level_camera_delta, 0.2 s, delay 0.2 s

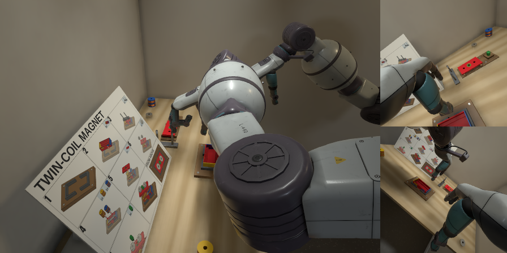R 240 416 828, 0 100 0, -100 0 -7, 119, tips 21 -14 152, 30 130 154, 6 130 155. L -3 464 712, 1 100 1, 99 -1 -12, 53, tips 22 -8 153, 21 -108 155, 9 -55 92. Base. Camera 570, 0 54 84, 100 0 0

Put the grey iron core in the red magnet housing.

R500500500500500500500t500500500i500500500m500500500 L421487544498500502501t500500500i500500500m500500500 B500500500
